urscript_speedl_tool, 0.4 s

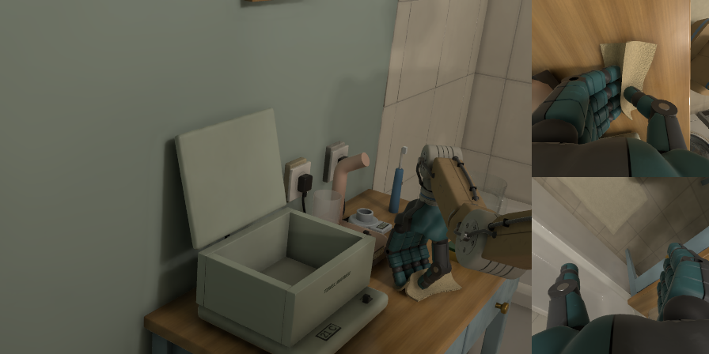R 845 609 1367, 0 100 -1, -99 0 -16, 156, tips 0 -96 181, 43 93 184, 14 93 184, -14 93 184, -43 93 184. L 390 709 1318, -2 100 2, 56 2 -83, 3, tips 0 20 181, 43 -10 184, 14 -10 184, -14 -10 184, -43 -9 184. Camera 1500, 3 36 93, 100 -7 0

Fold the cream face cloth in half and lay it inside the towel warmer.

speedl(in_tool([-0.001, 0.000, 0.001, 0.00, 0.00, 0.00]), a=5) # right
rq_move(0) # right
set_thumb([0.000, 0.000, 0.000]) # right
set_index([0.000, 0.000, 0.000]) # right
set_middle([0.000, 0.000, 0.000]) # right
set_ring([0.000, 0.000, 0.000]) # right
set_little([0.000, 0.000, 0.000]) # right
speedl(in_tool([-0.005, -0.001, -0.095, 0.29, 0.05, 0.06]), a=5) # left
rq_move(255) # left
set_thumb([0.000, 0.012, 0.008]) # left
set_index([0.000, -0.006, 0.004]) # left
set_middle([0.000, -0.006, 0.004]) # left
set_ring([0.000, -0.006, 0.004]) # left
set_little([0.000, -0.004, 0.003]) # left
